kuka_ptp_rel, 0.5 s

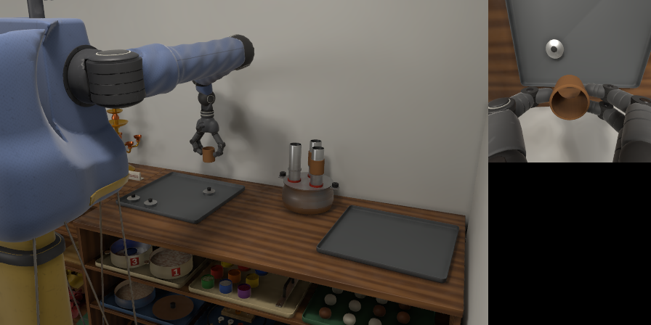R joints 94 8 -114 67 -68 11 64, 919 20 160, 2 1 -100, 6 100 1, 48, tips 0 -37 162, 15 33 160, -15 33 160. Torso joints 816. Base. Camera -838 -1066 823, 84 43 -32, 46 -89 -1

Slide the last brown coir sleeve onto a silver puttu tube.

PTP_REL {A1 4.72, A2 11.95, A3 1.26, A4 9.40, A5 -3.18, A6 -0.23, A7 10.46}
GRIP(33.3)
SET_torso({t1 -1.1})
